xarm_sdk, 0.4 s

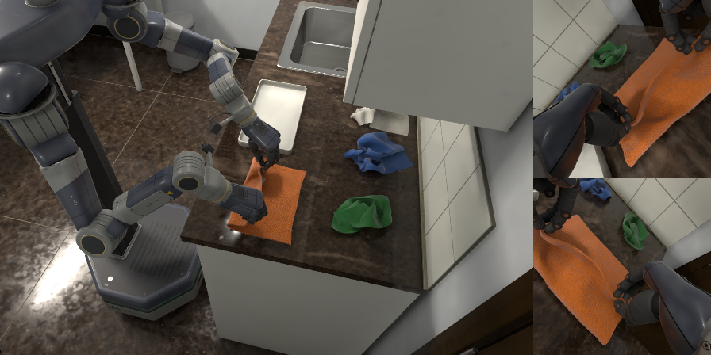R 526 -161 954, 6 2 -100, 96 27 7, 0, tips 16 43 122, 23 57 125, 6 56 124, -10 43 56, -22 42 51. L 522 18 955, 6 -2 -100, -96 28 -7, 0, tips 17 -44 122, 24 -55 125, 5 -51 124, -11 -43 56, -22 -41 51. Base. Camera 658 -655 1761, -11 61 -79, 97 23 3
right.set_servo_cartesian([526.1, -161.2, 953.6, 176.2, -0.1, 105.5])
right.set_gripper_position(0)
right.move_thumb(16.1, 43.4, 121.9)
right.move_index(22.9, 57.2, 124.7)
right.move_middle(5.8, 55.8, 123.6)
right.move_ring(-10.0, 43.2, 55.7)
right.move_little(-22.0, 41.7, 50.6)
left.set_servo_cartesian([522.3, 17.9, 954.8, -176.1, -0.3, -106.2])
left.set_gripper_position(0)
left.move_thumb(17.0, -43.7, 122.5)
left.move_index(24.2, -55.1, 125.2)
left.move_middle(4.6, -51.5, 123.8)
left.move_ring(-10.6, -42.9, 55.8)
left.move_little(-22.2, -41.4, 51.1)
base.move(0.0, 0.0, 0.0)

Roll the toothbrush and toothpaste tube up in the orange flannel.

right.set_servo_cartesian([526.2, -161.8, 951.5, 177.2, 0.0, 105.5])
right.move_thumb(16.4, 53.3, 117.9)
right.move_index(22.5, 50.5, 122.6)
right.move_middle(5.5, 51.8, 121.6)
right.move_ring(-10.4, 42.7, 55.7)
right.move_little(-21.4, 41.1, 51.0)
left.set_servo_cartesian([522.8, 18.4, 952.2, -177.1, -0.2, -106.2])
left.move_thumb(17.7, -62.1, 114.0)
left.move_index(21.0, -44.0, 120.8)
left.move_middle(5.3, -43.6, 119.3)
left.move_ring(-10.8, -43.1, 55.4)
left.move_little(-21.9, -41.4, 51.1)
base.move(-0.2, 0.0, 0.0)
